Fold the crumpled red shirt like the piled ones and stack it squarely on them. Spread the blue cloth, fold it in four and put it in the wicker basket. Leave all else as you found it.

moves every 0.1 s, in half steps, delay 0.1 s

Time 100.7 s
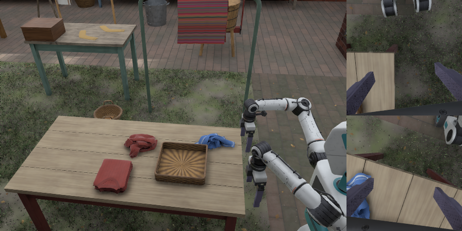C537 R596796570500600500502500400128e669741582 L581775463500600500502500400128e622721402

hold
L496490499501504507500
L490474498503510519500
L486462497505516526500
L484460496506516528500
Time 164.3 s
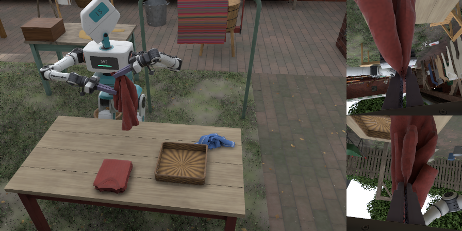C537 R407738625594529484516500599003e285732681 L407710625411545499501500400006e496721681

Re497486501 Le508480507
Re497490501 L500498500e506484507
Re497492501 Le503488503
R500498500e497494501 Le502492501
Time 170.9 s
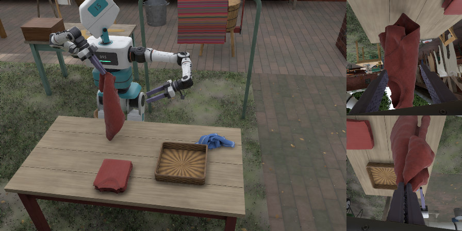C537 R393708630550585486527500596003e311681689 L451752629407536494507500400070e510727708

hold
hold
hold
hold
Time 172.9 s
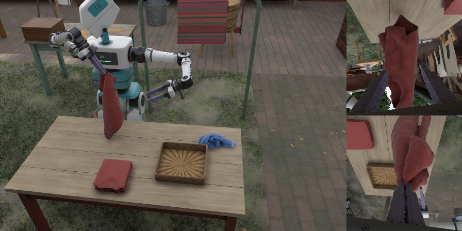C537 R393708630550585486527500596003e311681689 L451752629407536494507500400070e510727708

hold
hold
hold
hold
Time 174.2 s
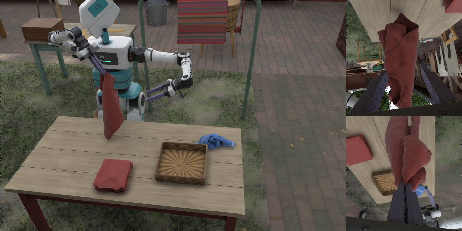C537 R391709632547587484554486583003e309678691 L451750629407536495506501400070e510727708

R495502507515528500500 L499492502499502502500
R495502507515528500500 L499490502
R497504507516530498500 L498490499
R496504509516530498500 L497490501
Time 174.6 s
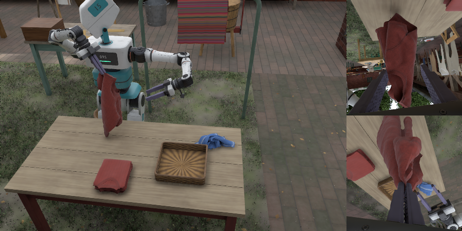C537 R391710633544588485571476567003e310676693 L451748629407535495505501400070e510727707

R495502507515530500500 L497490501
R495504507515530500500 L499490502500502500500
R498504506515532500500 L499490502
R498504506516532498500 L497490501
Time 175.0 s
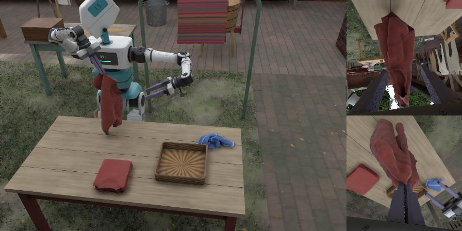C537 R390711635541590485584469545003e310675694 L450745630407535496504500400070e510727707

R499504508516530498500 L497490501499502502500
R497504507515530500500 L497490501
R498504506515532500500 L497488501
R500504506518532499500 L497488501
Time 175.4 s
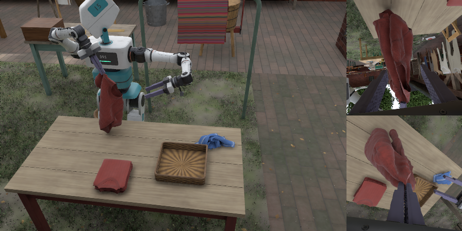C537 R389712636539591486591465523003e311674695 L450743630406535497503500400070e510727707

R500504506518532499500 L497488501500502500500
R498504506515532500500e505506493 L496488500
R498504506515532500500 L497488503
R500504504516532498500 L497488503
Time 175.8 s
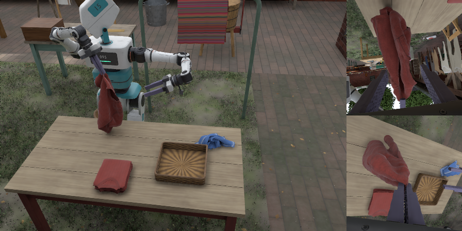C537 R389713638536592489593463495003e313675694 L449741630406535498502500400070e510727706

R500502504513534499500 L497488501499502502500
R500504506513534501500 L497488501
R500504506511532500500 L495488502500502500497
R500504504511532500500 L495488502
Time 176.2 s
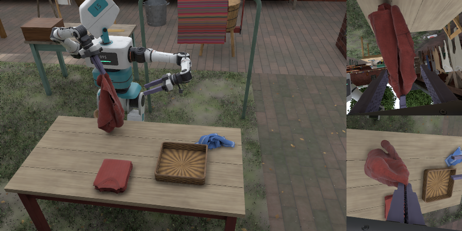C537 R389714639534593489588465468003e314673695 L448738630406534499501500400070e510726705

R500504504511534500500 L495486502
R502504505511534500500 L495486502501500503500
R502504505511532500500e503502499 L493486501501502503496
R501504503511532500500 L493486501
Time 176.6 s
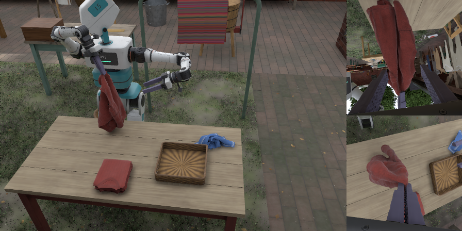C537 R389715640531594489576468444003e315673696 L447735631406533499501501400070e509726705

R501504503511532500500 L493486501
R502502505511532500500 L492486503
R502502505511532500500e506504496 L492486503499502502500
R503504503509532499500 L490486503
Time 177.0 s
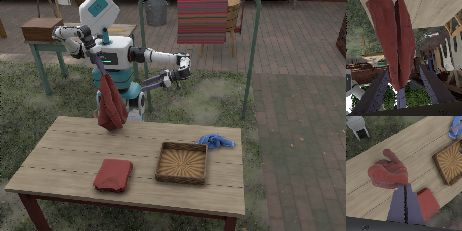C537 R390715641528595489558474422003e317673695 L445731632406533501500500400066e509726704

R503506503509532499500 L491486501
R503504503510532502500 L492486503
R503502503511530500500 L492486503500502500497
R503504503511530500500 L491486501
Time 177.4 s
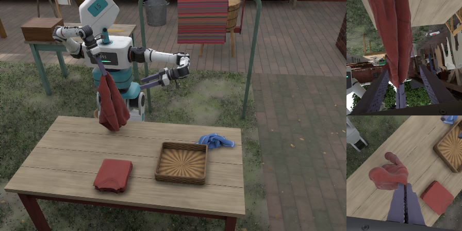C537 R391716642525596490537481409003e319672696 L443728632406533501499500400066e509726704

R503504503509530499500e509508493 L489486500
R504502501509530499500 L490486503499500502500
R503504503509530499500 L492486503e498494499
R503504503508528501500 L492486503499502502500e497492497
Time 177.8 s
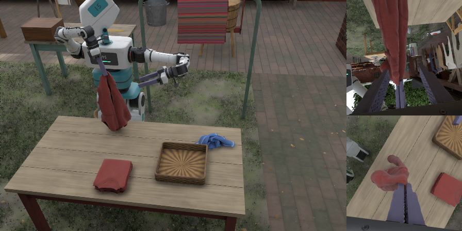C537 R391717642523597492515488402003e321673695 L441725632405532502498500400063e509726703

R506502502508528501500 L490486503499502502497e497496497
R506504502511528500500 L490486503e497500497
R504504501509524499500 L491488501e497500497
R502502501504514500500 L496492500e497498497
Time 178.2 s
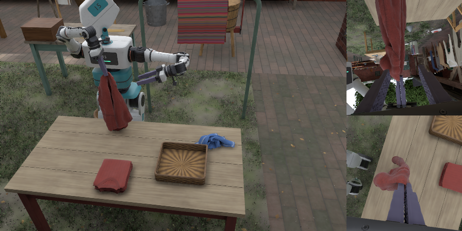C537 R392718642521597494496494400003e324673695 L439722633405531503497500400060e509725702

Le498498499
L500500500
R500500500500500500500
hold
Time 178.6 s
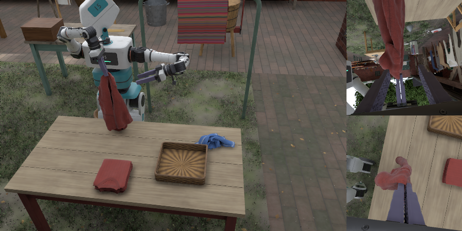C537 R392718643521598494492496400003e325673695 L439722633405531503497500400060e508725702

hold
hold
hold
hold
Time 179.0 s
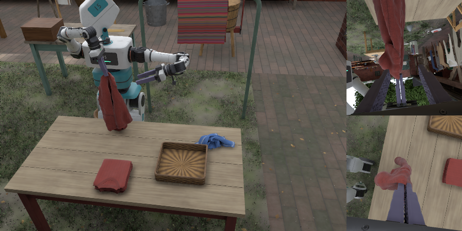C537 R392718643521598494492496400003e325673695 L439722633405531503497500400060e508725702

hold
hold
hold
hold
